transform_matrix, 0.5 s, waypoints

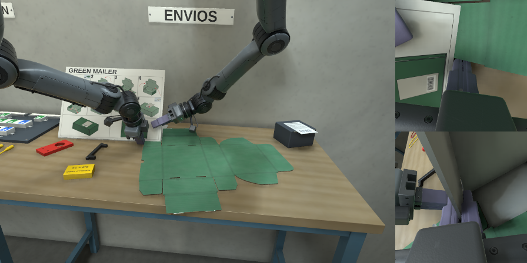R 450 -103 66, 20 89 -42, 76 -41 -50, 8. L 421 -36 16, 45 -23 -86, -77 39 -50, 0. Base. Camera -491 109 435, 85 -36 -38, -38 -92 3
right matrix: 0.613 0.765 0.197 0.450 0.220 -0.405 0.887 -0.103 0.759 -0.501 -0.417 0.066; gripper: 0.008
left matrix: -0.451 -0.772 0.448 0.421 -0.893 0.386 -0.232 -0.036 0.006 -0.504 -0.864 0.016; gripper: 0.000
base: 0.000 0.000 0.000

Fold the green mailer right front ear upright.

right matrix: 0.623 0.755 0.206 0.448 0.221 -0.422 0.879 -0.101 0.751 -0.502 -0.429 0.065; gripper: 0.000
left matrix: -0.451 -0.774 0.445 0.421 -0.893 0.387 -0.231 -0.036 0.006 -0.501 -0.865 0.011; gripper: 0.005
